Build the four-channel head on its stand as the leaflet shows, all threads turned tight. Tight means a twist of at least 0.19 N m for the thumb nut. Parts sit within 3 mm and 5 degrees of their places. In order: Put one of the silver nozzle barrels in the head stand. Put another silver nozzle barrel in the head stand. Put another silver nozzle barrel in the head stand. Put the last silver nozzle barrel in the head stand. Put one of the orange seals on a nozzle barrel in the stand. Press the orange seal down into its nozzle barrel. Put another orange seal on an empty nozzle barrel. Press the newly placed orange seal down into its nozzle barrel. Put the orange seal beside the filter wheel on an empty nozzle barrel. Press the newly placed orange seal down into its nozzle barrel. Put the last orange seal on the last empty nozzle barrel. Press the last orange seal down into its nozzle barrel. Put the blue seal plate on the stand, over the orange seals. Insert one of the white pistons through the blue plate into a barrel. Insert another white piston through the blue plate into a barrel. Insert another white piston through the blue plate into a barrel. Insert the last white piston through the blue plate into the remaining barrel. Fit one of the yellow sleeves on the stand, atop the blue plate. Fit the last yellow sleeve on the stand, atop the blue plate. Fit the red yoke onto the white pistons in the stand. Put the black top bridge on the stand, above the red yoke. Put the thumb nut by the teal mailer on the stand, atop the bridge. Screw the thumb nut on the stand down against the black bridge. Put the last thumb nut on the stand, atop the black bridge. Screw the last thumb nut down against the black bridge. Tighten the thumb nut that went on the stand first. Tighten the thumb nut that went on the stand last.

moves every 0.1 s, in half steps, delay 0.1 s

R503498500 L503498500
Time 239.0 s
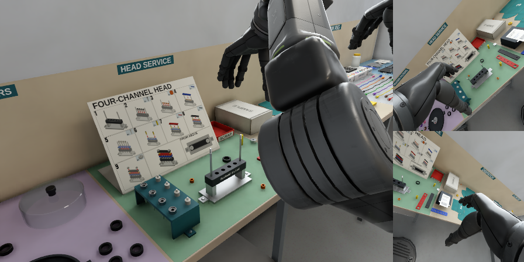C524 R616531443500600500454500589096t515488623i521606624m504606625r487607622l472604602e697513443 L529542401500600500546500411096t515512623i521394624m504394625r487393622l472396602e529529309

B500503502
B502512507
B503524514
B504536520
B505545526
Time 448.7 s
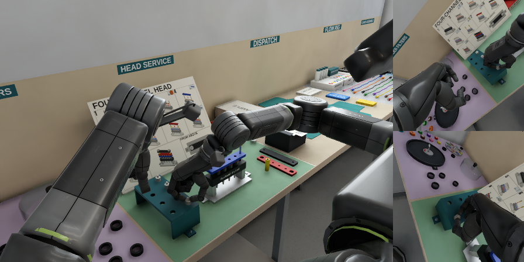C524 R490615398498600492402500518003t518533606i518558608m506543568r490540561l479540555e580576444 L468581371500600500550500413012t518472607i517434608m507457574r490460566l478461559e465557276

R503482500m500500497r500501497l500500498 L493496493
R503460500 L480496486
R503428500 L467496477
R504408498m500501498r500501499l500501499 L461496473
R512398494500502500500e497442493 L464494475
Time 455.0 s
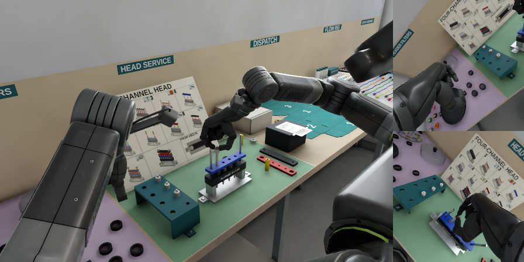C524 R511595428495599491413501550003t517533607i519557609m506545563r490543556l478542551e604567454 L458581365500600500550500413012t518472607i517434608m507457574r490460566l478461559e466561270

R503498500t500498500i500502500
R503494500t500497501i500503500
R503490500t500496501i500503500 L504496498
R503488500t500498500i499504500m500499502r500499502l500499501
Rt500501499m500499506l500498503
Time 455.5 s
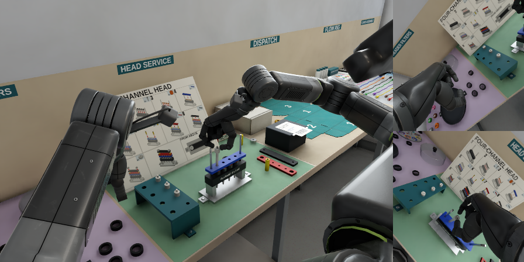C524 R511594428496599491413501550009t516529608i519561608m506545563r490543556l478542551e604566454 L458581365500600500550500413012t518472607i517434608m507457574r490460566l478461559e466561270

Rt501502499r500498506l501498506
Rt501502499i500500499m500500506r500499504l500499504
Rm500500506l500500502
Rt501505500i501494500m500500505r500499505l501499503
Rt500505500i500495500l501499503
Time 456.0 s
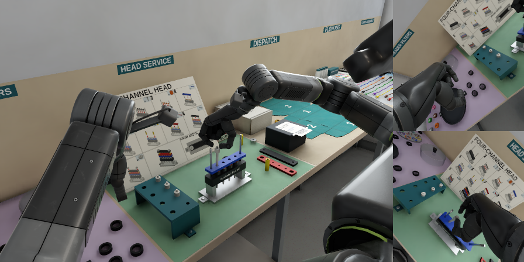C524 R511594428496599491413501550007t517531607i518563608m506544572r490541562l478540556e604566454 L458581365500600500550500413012t518472607i517434608m507457574r490460566l478461559e466561270

Ri500495500
Ri501495500m500500501
Rt500501500i501495500
Rt500501500i501495500
Rt500503500i500496500
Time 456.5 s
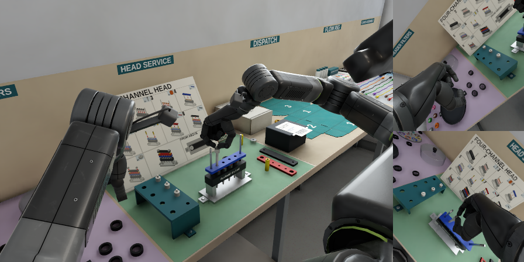C524 R511594428496599491413501550000t517536607i519554608m506544574r490540566l478539559e604566454 L458581365500600500550500413012t518472607i517434608m507457574r490460566l478461559e466561270

Rt500503500
Rt500502498i500496498
Rt501503497i501495497m500500498r500501498l500500499
Rt501506496i502493495m500500497l501501498
Rm500500497r500500497
R503500500t501508496i501493495m500500497r500500497l501501498
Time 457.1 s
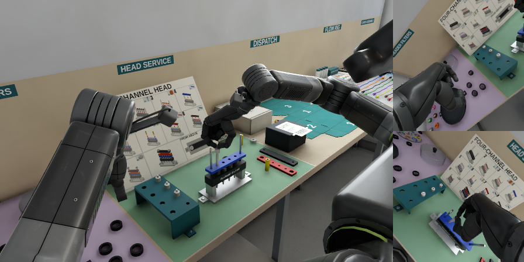C524 R511594428496599491413501550000t518536607i519552608m507544573r490541565l478539558e604566454 L458581365500600500550500413012t518472607i517434608m507457574r490460566l478461559e466561270

R503504500t500509496i500492496m500500497l500500498
R503510500i501492495r500501498l500500498
R503518500t502510495i502491495m500500498r500501498
R503528500i502490494
R503538500t502511494l500500499
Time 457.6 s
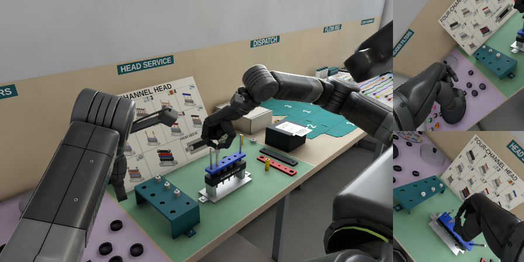C524 R511594428495599491413500550000t517536607i519552608m507544569r490541561l479540555e604567454 L458581364500600500550500413012t518472607i517434608m507457574r490460566l478461559e466561270

R504542501t501511495i502489494m500500499r500500499
R504544501t501512495i502488493
R506544499
R504544498t501513494i502487492m500500499r500501499l500501499
R504542498e503516502
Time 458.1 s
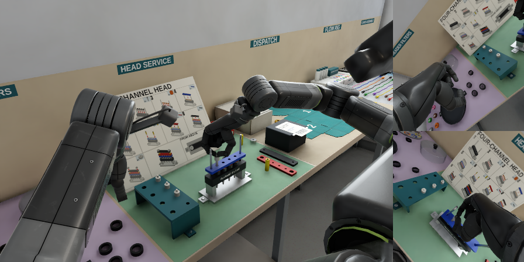C524 R511601428495599491414500550000t518536606i519552608m507544567r490541560l478540554e605571455 L458581364500600500550500413012t518472607i517434608m507457574r490460566l478461559e466561270

R503542500t501514493i502486491m500500499r500501499e502514501
R506534499i503485490m500500499r500500499
Rt502515492l501500499
hold
R506522499t502516491i503484489m500501499r500500499
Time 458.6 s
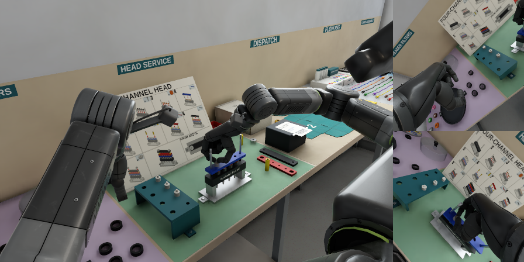C524 R511606428494599491413499550000t518537605i519553608m507544566r490542559l479541553e606573455 L458581364500600500550500413012t518472607i517434608m507457574r490460566l478461559e466561270

hold
R506520499t502513494i503487492m500500499
R506510499t501505498i501495498m500499500
R506500499t500499500i500500501m500499501r500500501
R506498499t500498500i500501500
R504496498t500497501i500502500
R504480498t500496502i500503500
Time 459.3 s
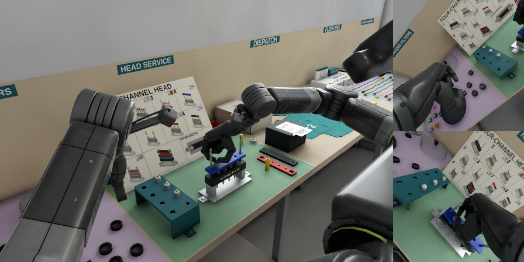C524 R511606428496599491414501550000t518535605i519554608m507544566r490542559l479541553e605572455 L458581365500600500550500413012t518472607i517434608m507457574r490460566l478461559e466561270

R502456497500498500500t500494502i499508500m500500501r500500501l500500501
R498424496500494500500t499491502i498512500m500500504r500498503l500499504
R490408490500490500500t499494501m500500506r500499505
R465420470500484500500t500498499m500500506e455456481
R438454449502478501500r500501503l500500502e432468472
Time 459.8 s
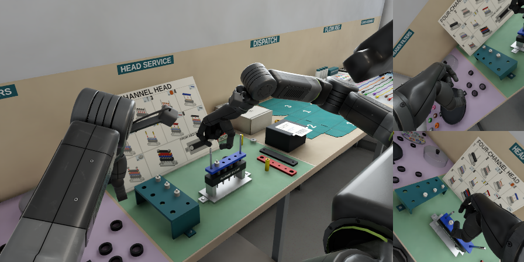C524 R510591427496599491411501546014t517526608i517566608m507544571r490540563l479540556e603566454 L458581365500600500550500413012t518472607i517434608m507457574r490460566l478461559e466561270

R417492434502474501500m500500502r500500502e415490465
R413518432502474501500l500500502e414508462
R417540434502476501500r500499501e421520462
R426554441500478503500m500500501e432530465
R447572458500482503500r500500501l500499501e451542476
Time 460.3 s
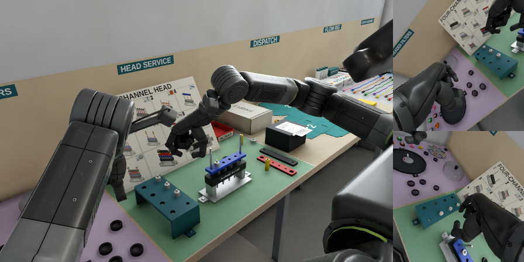C524 R489593411499600491404501526013t517527606i517567608m507544573r490540565l478540559e584564445 L458581364500600500550500413012t518472607i517434608m507457574r490460566l478461559e466561270

R468580475500486503500e476546488
R490572490
R500550497
R503526500
R503508500
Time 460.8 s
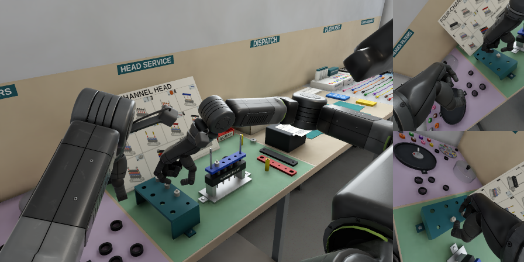C524 R483609406498600491402500518013t517527606i517567608m507543574r490540566l478539560e578573442 L458581365500600500550500413012t518472607i517434608m507457574r490460566l478461559e466561270

hold
hold
hold
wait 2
R503510500
R503522500
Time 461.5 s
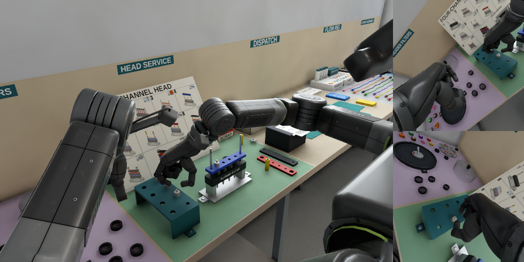C524 R483610406498600491402500518013t517527606i517567608m507543574r490540566l478539560e578574443 L458581365500600500550500413012t518472607i517434608m507457574r490460566l478461559e466561270

R503528500
R503524500
R504516501
hold
R503498500
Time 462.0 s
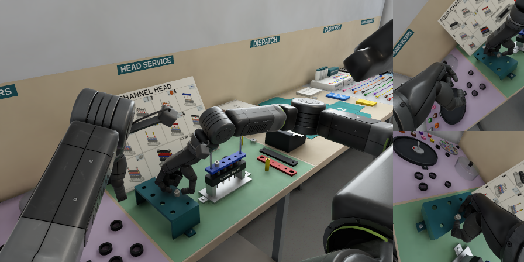C524 R483616406498600491402500518013t517527606i517567608m507543574r490540566l478539560e578577443 L458581365500600500550500413012t518472607i517434608m507457574r490460566l478461559e466561270

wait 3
Rt500503500i500497500
Rt500505500i500495500
Ri501495500
Ri501495500
Ri501495500
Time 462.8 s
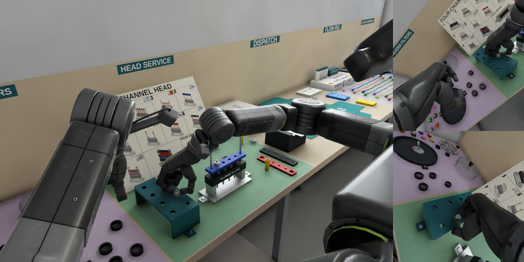C524 R483615406498600491402500518006t517532606i518562608m507543574r490540566l478539560e578577443 L458581365500600500550500413012t518472607i517434608m507457574r490460566l478461559e466561270

Rt500501500i500495500
Rt500502500i500497500
Rt500500499i500498498
Rt501502498i501496497m500500497r500500498l501501498
Rt501505497i501495496r500500497
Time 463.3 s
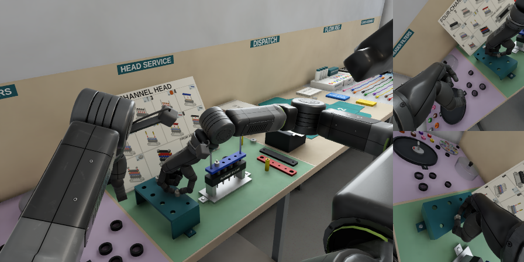C524 R483615406498600491402500518004t517532606i518558608m507543574r490540566l478539560e578577443 L458581365500600500550500413012t518472607i517434608m507457574r490460566l478461559e466561270

Ri501495498m500500497l501501497
Rt500506498i501494498m500500497r500500497
Rt500505498i501493497m500500497r500500497l500500498
Rm500500497l500500498
Rm500500497r499500497l500500498
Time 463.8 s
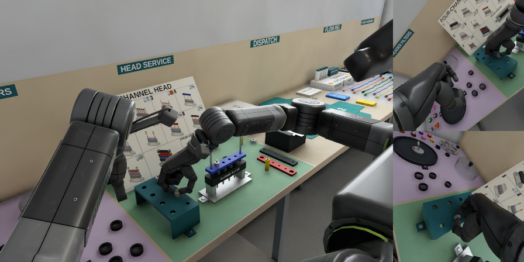C524 R483615406498600491402500518003t518533606i518559608m507544569r491540561l479540556e578577443 L458581365500600500550500413012t518472607i517434608m507457574r490460566l478461559e466561270

hold
R503488500m500500497r500501497l500501498
R503470500
R502442501m500500497r500501498l500501498
R502414501
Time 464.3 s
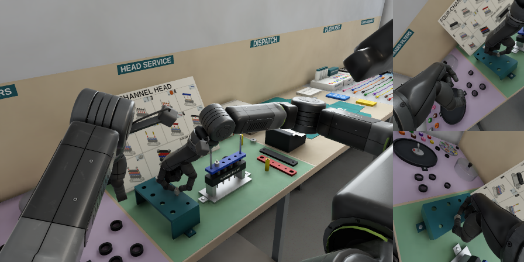C524 R483612406498600491402500518003t518533606i518558608m507544565r490541558l479541553e578576443 L458581365500600500550500413012t518472607i517434608m507457574r490460566l478461559e466561270

R511396495e495442494
R527396489500504500500m500501499r500501499l500501499e507434497
R555414492500510500500e521448508
R585438501500516500500e549462524
R604464519500520500500r499501499
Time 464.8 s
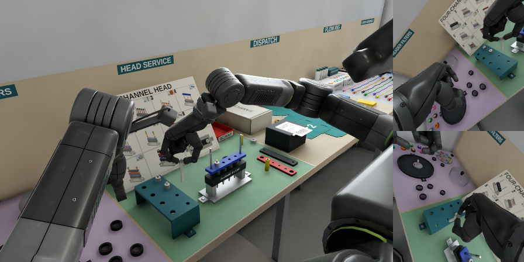C524 R490590405498600492403499523003t518533606i518558608m507545563r490542556l478542551e580563443 L458581364500600500550500413012t518472607i517434608m507457574r490460566l478461559e466561270

R606476540500522500500
R598484559498522499500
R587490575500522497500
R567498586500522497500
R547510594501520498500e567510520
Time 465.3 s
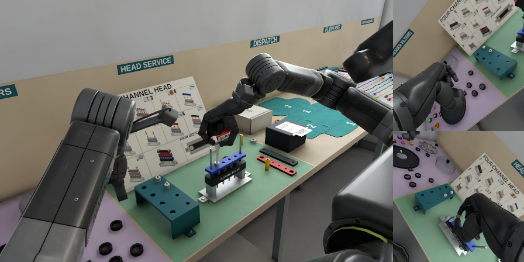C524 R513585418496600492408499540003t518533606i518558608m507545563r489543556l478542551e599561452 L458581365500600500550500413012t518472607i517434608m507457574r490460566l478461559e466561270

R524522580500516500500
R508528552500510500500
R498528523500506500500
R497520508
R502512501
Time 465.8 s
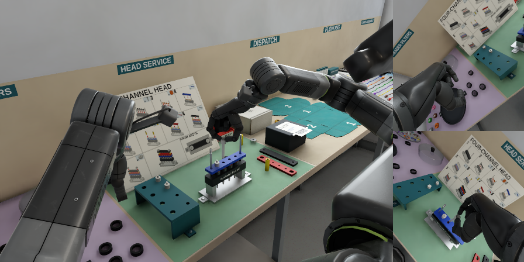C524 R516591432496600492413500550003t518533606i518558608m507545563r489543556l478542551e610565455 L458581365500600500550500413012t518472607i517434608m507457574r490460566l478461559e466561270

R503508500
R504506501
R503504500
hold
hold
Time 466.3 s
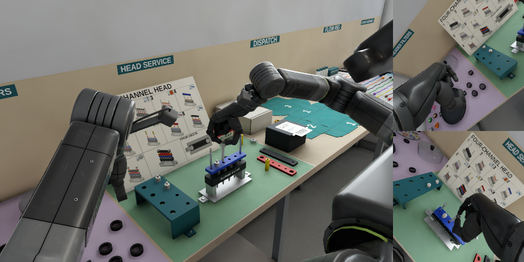C524 R516593432496600493413500550003t518533606i518558608m507545563r489543556l478542551e610567455 L458581365500600500550500413012t518472607i517434608m507457574r490460566l478461559e466561270

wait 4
R504498501497500498500
R504498501495500497500
R504500501
R503502500
R503502500
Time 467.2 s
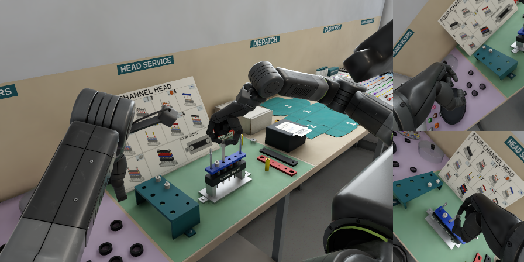C524 R516593432497599490413502550003t518533606i518558608m507545563r489543556l478542551e609567455 L458581365500600500550500413012t518472607i517434608m507457574r490460566l478461559e466561270

R503502500t499505497
R503504500
R503506500
hold
hold
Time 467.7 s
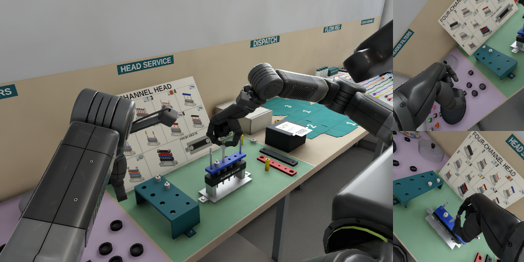C524 R516595432497599490413502550003t517533606i518559608m507545563r489543556l478542551e610568456 L458581365500600500550500413012t518472607i517434608m507457574r490460566l478461559e466561270

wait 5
R503500500t500510495i502488493m500500501r500500501l501499501
R503502500t501516491i504483489
R503504500t502518490i504481488l500499500
R503506500t502519489i504480487r500501499l500500499
R504508501m500500499
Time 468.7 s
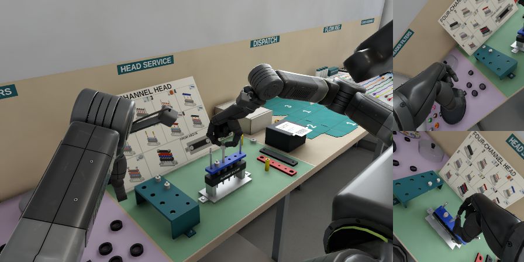C524 R516595432497599490413502550003t517534606i518558608m507545564r490542557l478541552e610568456 L458581364500600500550500413012t518472607i517434608m507457574r490460566l478461559e466561270

R504510501
hold
hold
hold
R504518498
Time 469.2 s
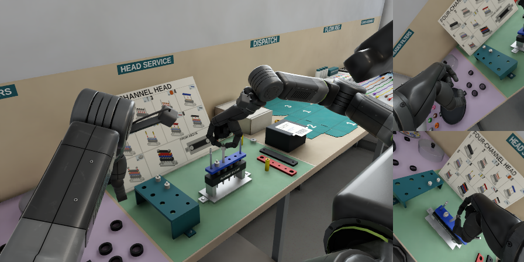C524 R516596432497599490413502550003t517534606i519558608m507545563r490543556l478542551e610568456 L458581364500600500550500413012t518472607i517434608m507457574r490460566l478461559e466561270

R504530498
R503538500
R503540500
R503542500
R504542498
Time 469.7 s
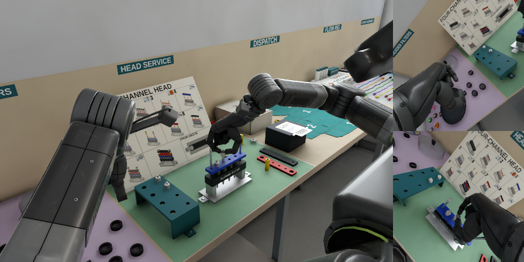C524 R516602432497599491413502550003t517534606i519558608m507545563r490543556l478542551e610571456 L458581364500600500550500413012t518472607i517434608m507457574r490460566l478461559e466561270

R506540499
R506536499e506512502
R506526499
hold
R503516500
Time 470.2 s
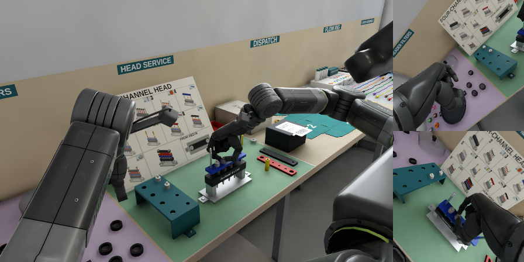C524 R517607432496599491413501550003t517534605i519559609m507545563r490543556l478542551e611574456 L458581364500600500550500413012t518472607i517434608m507457574r490460566l478461559e466561270

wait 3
Rt503518491
hold
hold
R503506500t501509496i501489494 L504504522500504500500t500501500
R503500500t500501500i500499500 L510512546501510498500
R503498500t500499500i500501500 L514522578502516497500
R504496501t501498500i501502500 L517528597502520497500e483470566
R503482500t500497500i500502499 L521534610501524496500e482470582
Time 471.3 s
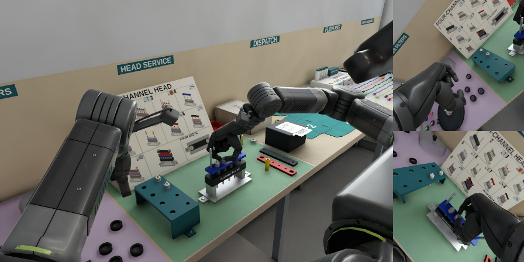C524 R516607432497599490413502550003t516534606i519559609m507545563r490543556l478542551e611574456 L459583372501600501545500411013t518473607i517434608m507457574r490460566l478461559e464559276

R506462502t500496501i500503500 L521536613501524496500
R520436507500502500500t500495500i499507499m500499504r500498503l500499503 L521540613502524497500
R539422518501504498500m500498507r500497504 L521540613503524495500
R563424529503506500500t501498500i499503499m499499509r500498507l501498506 L521544613503524495500
R581436537506508499500 L521546613502524497500
